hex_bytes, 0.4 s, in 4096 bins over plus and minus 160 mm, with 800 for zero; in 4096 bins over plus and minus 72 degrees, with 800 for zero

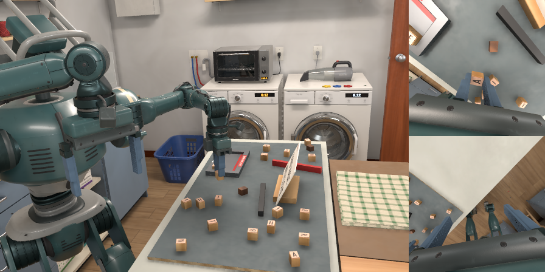R -194 282 617, 0 100 0, -76 0 -64, 110. L 16 502 1097, -1 100 0, 31 0 -95, 25. Base. Camera 1456, -2 33 94, 100 7 0

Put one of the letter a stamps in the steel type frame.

800800800800800800000A2C2CA85D7F78024ECD3C800800800
